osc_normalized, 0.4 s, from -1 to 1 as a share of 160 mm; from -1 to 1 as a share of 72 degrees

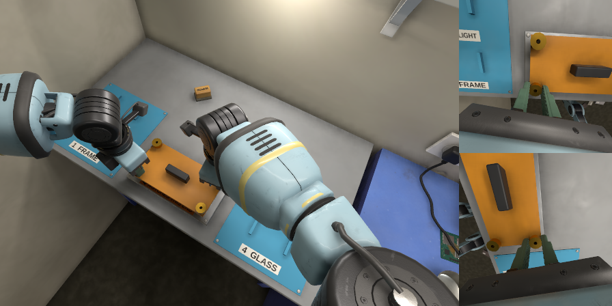R 520 -15 57, -1 1 -100, 100 -1 -1, 23. L 461 182 56, 1 -1 -100, -30 -95 0, 23. Base. Camera 309 -101 624, 44 14 -89, 39 -92 4

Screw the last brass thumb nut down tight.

[0.000, 0.000, 0.000, 0.003, 0.000, -0.004, 0.30, 0.002, -0.003, -0.001, 0.004, 0.004, -0.003, 0.30, 0.000, 0.000, 0.000]
